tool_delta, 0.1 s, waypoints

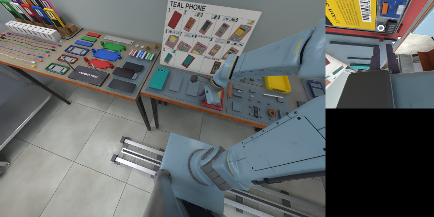R 195 456 312, -27 96 8, 2 8 -100, 14. Base. Camera 1310, 0 89 46, 100 0 0

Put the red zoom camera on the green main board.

R505502504506482491500
